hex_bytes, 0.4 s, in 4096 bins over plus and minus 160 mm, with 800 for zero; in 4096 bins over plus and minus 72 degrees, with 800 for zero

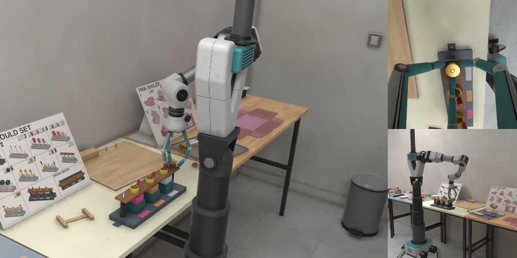R -16 796 1712, 0 100 0, 42 0 -91, 35, tips 0 -24 199, 21 11 199, -21 12 199. Base. Camera 1705, 3 35 94, 100 -9 0

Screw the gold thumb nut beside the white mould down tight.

8027FB8007FB8032FAC8F8007F28088008008007EF809809800800800
